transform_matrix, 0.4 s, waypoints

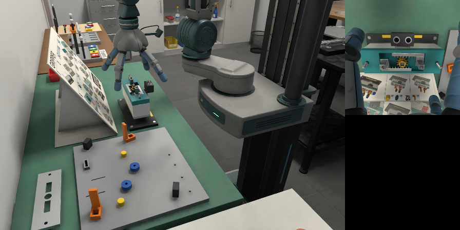R 399 -94 999, 1 0 -100, 72 70 1, 160, tips 0 -93 158, 116 0 144, 0 92 158, -117 0 144. Base. Camera 574 739 1359, -30 -80 -53, -93 36 -1
matrix: -0.699 0.715 0.007 0.399 0.715 0.699 0.004 -0.094 -0.002 0.008 -1.000 0.999; gripper: 0.160; thumb: 0.000 -0.093 0.158; index: 0.116 0.000 0.144; middle: 0.000 0.092 0.158; ring: -0.117 0.000 0.144
base: 0.000 0.000 0.000

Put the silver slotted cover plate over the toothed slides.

matrix: -0.699 0.715 0.001 0.416 0.715 0.699 -0.003 -0.067 -0.003 -0.001 -1.000 1.008; gripper: 0.142; thumb: 0.000 -0.080 0.158; index: 0.124 0.000 0.138; middle: 0.000 0.080 0.158; ring: -0.124 0.000 0.139
base: 0.001 0.000 0.000
